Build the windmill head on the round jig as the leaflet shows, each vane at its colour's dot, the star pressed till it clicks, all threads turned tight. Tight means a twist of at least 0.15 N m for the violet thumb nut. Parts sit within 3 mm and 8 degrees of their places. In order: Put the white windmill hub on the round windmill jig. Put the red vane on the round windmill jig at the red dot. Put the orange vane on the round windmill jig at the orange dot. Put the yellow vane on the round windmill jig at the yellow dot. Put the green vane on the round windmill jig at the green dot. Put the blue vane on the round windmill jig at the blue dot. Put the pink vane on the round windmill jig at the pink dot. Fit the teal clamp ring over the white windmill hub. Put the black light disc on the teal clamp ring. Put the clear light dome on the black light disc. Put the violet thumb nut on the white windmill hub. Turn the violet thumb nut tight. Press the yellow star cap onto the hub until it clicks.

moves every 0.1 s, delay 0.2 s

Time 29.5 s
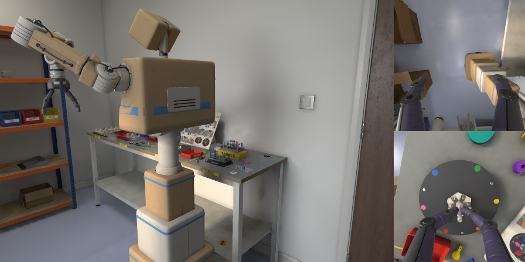C511 R464604709500600500538500593002t500491646i500510646e491539647 L344524541500600500571500571126t500575646i500426647e351450488

R501501499
hold
R501498499
hold
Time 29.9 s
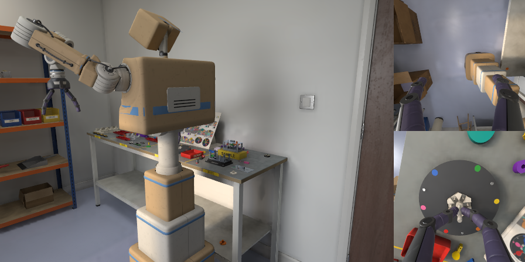C511 R464605709500600500538500593002t500491646i500509646e491539647 L344524541500600500571500571126t500575646i500426647e351450488

hold
hold
hold
hold
Rt500506498i500490496
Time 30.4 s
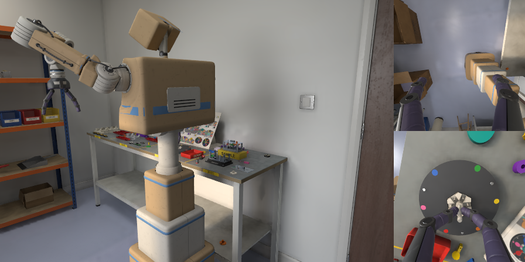C511 R464605709500600500538500593002t500491646i500509646e491539647 L344524541500600500571500571126t500575646i500426647e351450488

Rt500499500i500499500
Rt500498500i500502500
Rt500496500i500504500
Rt500491500i500509500
Rt500491500i500509500
Rt500494500i500506500
Ri500502500
hold
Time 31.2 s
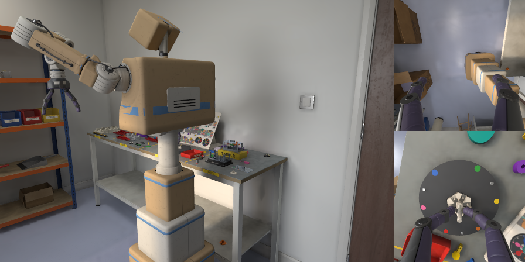C511 R464605709500600500538500593018t500482646i500517647e491539647 L344524541500600500571500571126t500575646i500426647e351450488

hold
R501497498
R501495498
R501488498
R501479499
R506472498501501501500
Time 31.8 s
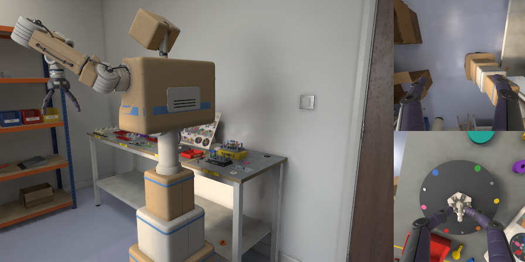C511 R464604709500600500538500593022t500480646i500519647e491540647 L344524541500600500571500571126t500575646i500426647e351450488

R515469496501504501500
R527474494502509501500t500503499i500496499
R539483492504514502500t500507498i500490497
R549491490506517502500t500503499i500496499
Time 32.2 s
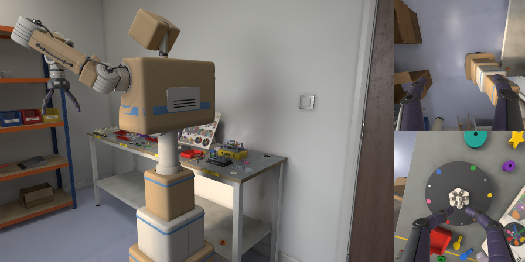C511 R465596709499600501539499592022t500480646i500519647e492542645 L344524541500600500571500571126t500575646i500426647e351450488

R556495489507519502500t500499501i500502501
R558496489507520502500
R558496488506520501500
R557495488506520501500t500499500i500501500
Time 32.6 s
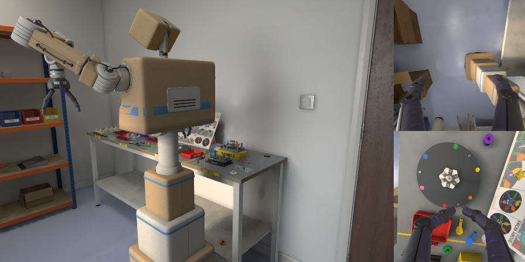C511 R481589705497600509556494582012t500485645i500513645e501551636 L344524541500600500571500571126t500575646i500426647e351450488

R559494489507521501500
R557494489506520500500
R559494489504520499500
R557494490503520499500
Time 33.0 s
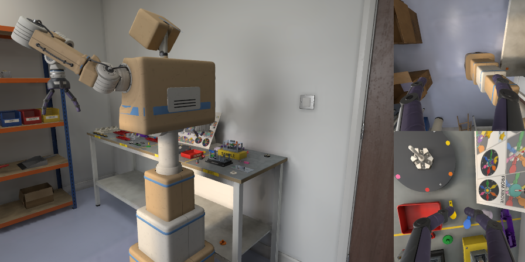C511 R507588700498598520580489560019t500482646i500517647e510557626 L344524541500600500571500571126t500575646i500426647e351450489

R557494490502520500500
R558494489502520500500
R558494489501520500500
R557493490500520500500
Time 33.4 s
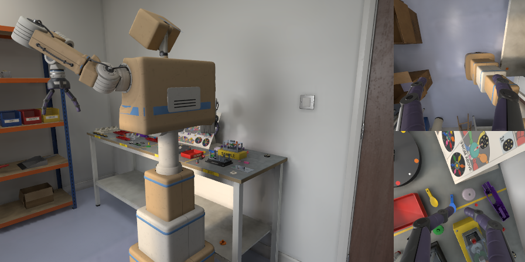C511 R531585696505597525593487534019t500482646i500517646e517558621 L344524541500600500571500571126t500575646i500426647e351450489

R558493490500520500500
R557493490500520500500
R557493490499520501500
R556494490498520502500
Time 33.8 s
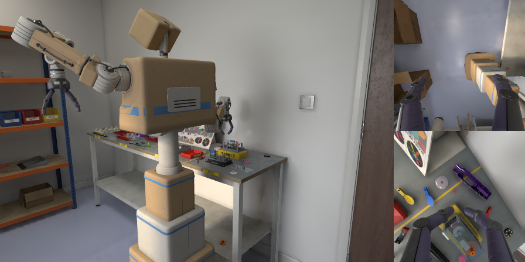C511 R555583691510597524599488506019t500482646i500517646e525557622 L344524541500600500571500571126t500575646i500426647e351450489

R553496490497519502500
R547503491496516503500
R537512493496513504500
R524523496495508504500
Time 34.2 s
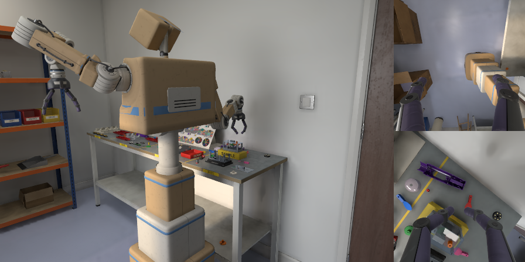C511 R575582688513597519598491482019t500482646i500517646e536552626 L344524541500600500571500571126t500575646i500426647e351450489

R512534498495504503500
R505539499493501505500
R502538500491500507500
R500530500492500506500
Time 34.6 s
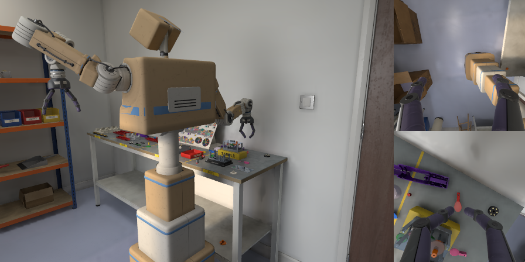C511 R589591685508599510594496466019t500482646i500517646e541548630 L344524541500600500571500571126t500575646i500426647e351450489

R499520499
R499510498
hold
hold
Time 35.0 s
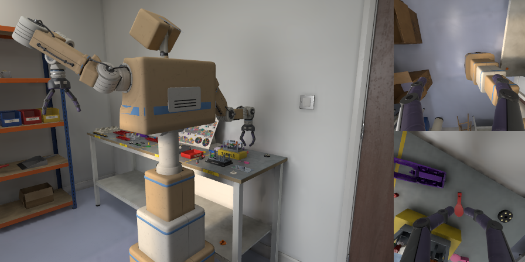C511 R590604685500600499594500466019t500482646i500517646e544542635 L344524542500600500571500571126t500575646i500426647e351450489

R500499499
hold
R500500499
R500501499
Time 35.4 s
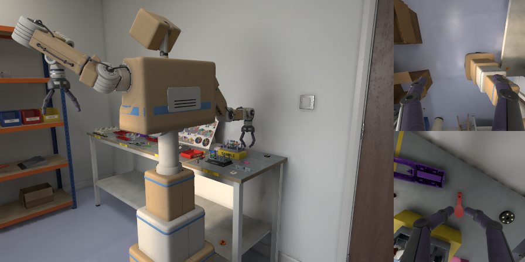C511 R589605685501600500594499466019t500482646i500517646e543543635 L344524541500600500571500571126t500575646i500426647e351450489

R500504499
R500509499
R500513499
R500515499
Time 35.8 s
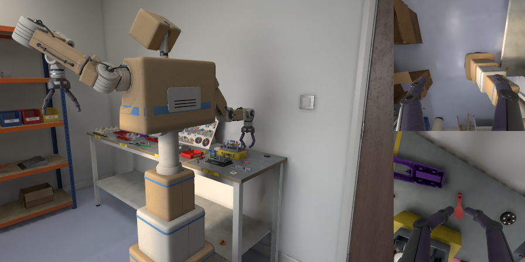C511 R589607685501600500594499466019t500482646i500517646e543543635 L344524541500600500571500571126t500575646i500426647e351450489

R500513499
R500511499
R500507499
R500504499
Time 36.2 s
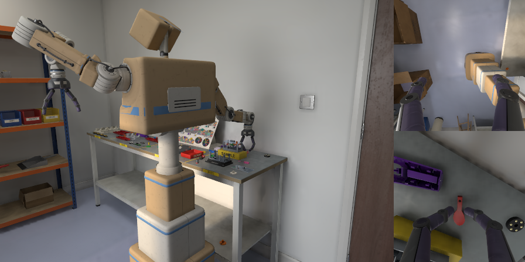C511 R589613685500600500594500466019t500482646i500517646e544542637 L344524541500600500571500571126t500575646i500426647e351450489

hold
hold
Rt500505500i500495500
hold
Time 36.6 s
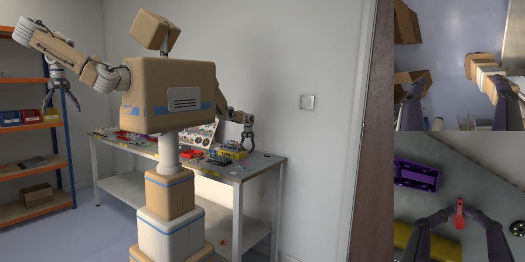C511 R589615685501600500594499466019t500482646i500517646e544541637 L344524541500600500571500571126t500575646i500426647e351450489

Rt500505500
Rt500505500i500495500
Rt500505500i500495500
Rt500505500i500495500
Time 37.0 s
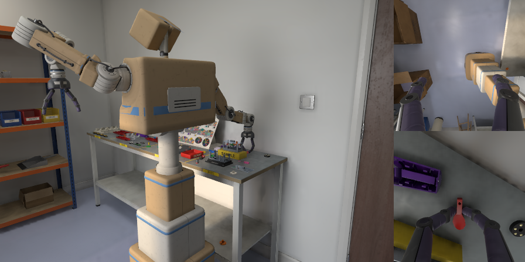C511 R589615685501600500594499466010t500486646i500513646e544541637 L344524541500600500571500571126t500575646i500426647e351450489

Rt500503498i500495497
Rt500507496i500489494
Rt500510494i500484491
Ri500485493
hold
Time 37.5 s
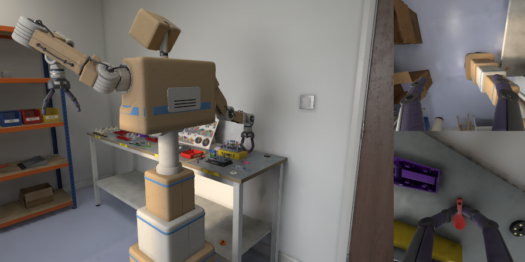C511 R589615685501600500594499466006t500488646i500511646e544541637 L344524541500600500571500571126t500575646i500426647e351450489

Rt500510496
hold
hold
R500496499
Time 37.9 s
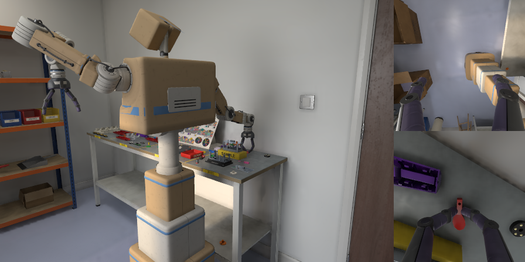C511 R589616685501600500594499466005t500489645i500510646e544541637 L344524541500600500571500571126t500575646i500426647e351450489

R500492499
R500483499
R500474498501500500500
R500463498507500495500
